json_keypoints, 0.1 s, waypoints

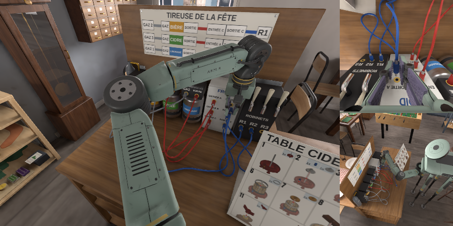R 763 -20 200, 19 -1 -98, 0 100 -1, 15. Base. Camera 235 33 563, 72 30 -63, 38 -92 0
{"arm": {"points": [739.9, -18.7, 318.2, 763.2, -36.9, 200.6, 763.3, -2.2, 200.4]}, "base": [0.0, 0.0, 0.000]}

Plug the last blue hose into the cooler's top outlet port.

{"arm": {"points": [754.2, -17.0, 312.4, 778.8, -27.7, 195.1, 778.8, -7.7, 194.9]}, "base": [0.2, 0.0, 0.000]}
